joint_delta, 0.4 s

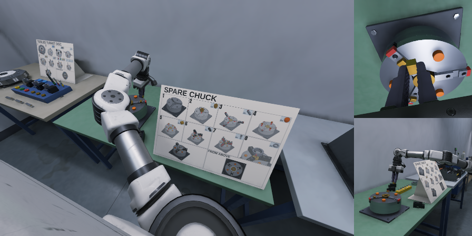R joints -63 108 104 52 82 88 -80, 766 465 198, -1 25 -97, -100 -5 0, 13. Torso joints 668. Base. Camera 247 29 614, 67 25 -70, 35 -94 0

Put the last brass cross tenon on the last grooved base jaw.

R499501500502500500499487 B493541500
